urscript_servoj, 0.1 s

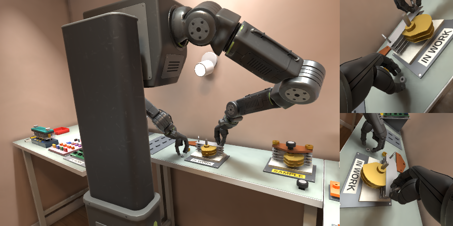R joints 24 55 -65 108 45 -34 1, 394 -160 79, 0 0 -100, 61 79 0, 7, tips 13 29 104, 20 49 105, 5 48 105, -8 36 47, -18 35 43. L joints 58 23 -125 104 -1 -61 104, 351 23 28, 0 0 -100, -92 39 0, 26, tips 13 -20 105, 20 -59 106, 5 -58 106, -8 -34 55, -18 -33 50. Torso joints 883. Base. Camera -497 -403 425, 85 48 -20, 47 -88 -8
servoj([0.4203, 0.9593, -1.1409, 1.8936, 0.7862, -0.5990, 0.0212]) # right
rq_move(234) # right
set_thumb([0.013, 0.029, 0.104]) # right
set_index([0.020, 0.049, 0.105]) # right
set_middle([0.005, 0.048, 0.105]) # right
set_ring([-0.008, 0.036, 0.047]) # right
set_little([-0.018, 0.035, 0.043]) # right
servoj([1.0111, 0.4009, -2.1808, 1.8188, -0.0100, -1.0689, 1.8238]) # left
rq_move(173) # left
set_thumb([0.013, -0.020, 0.105]) # left
set_index([0.020, -0.059, 0.106]) # left
set_middle([0.005, -0.058, 0.106]) # left
set_ring([-0.008, -0.034, 0.055]) # left
set_little([-0.018, -0.033, 0.050]) # left
set_torso([0.883])
set_base([0.000, 0.000, 0.0000])

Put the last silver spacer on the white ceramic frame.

rq_move(255) # right
set_thumb([0.014, 0.037, 0.102]) # right
set_index([0.019, 0.044, 0.103]) # right
set_middle([0.005, 0.046, 0.104]) # right
servoj([0.9851, 0.3929, -2.1818, 1.7758, -0.0361, -1.0455, 1.8305]) # left
rq_move(176) # left
set_thumb([0.013, -0.022, 0.105]) # left
set_index([0.020, -0.056, 0.106]) # left
set_middle([0.005, -0.056, 0.106]) # left
set_little([-0.018, -0.033, 0.049]) # left
set_base([0.000, 0.000, -0.0001])
